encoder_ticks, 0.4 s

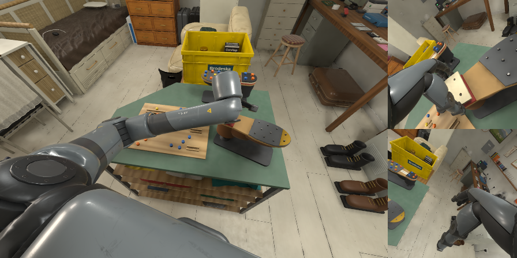R joints 62 90 -13 111 92 -100 38, 505 -335 1282, 0 0 -100, 100 0 0, 96, tips 17 -13 122, 29 106 123, 6 107 125, -18 107 121. L joints 41 34 -48 115 23 -90 57, 569 40 919, 1 3 -100, -99 13 -1, 76, tips 16 2 124, 28 -90 124, 6 -90 125, -13 -42 56. Torso joints 617. Base. Head 21 53. Camera 120 27 1364, 57 22 -79, 36 -93 0
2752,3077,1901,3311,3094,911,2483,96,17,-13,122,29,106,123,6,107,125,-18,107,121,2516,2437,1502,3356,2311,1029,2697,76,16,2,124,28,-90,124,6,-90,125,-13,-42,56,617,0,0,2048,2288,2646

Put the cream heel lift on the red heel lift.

2752,3077,1900,3311,3094,911,2483,96,17,-13,122,29,106,124,6,107,125,-18,107,121,2508,2435,1494,3349,2300,1041,2699,61,16,-6,125,28,-87,125,6,-86,124,-13,-42,57,617,0,0,2048,2288,2646
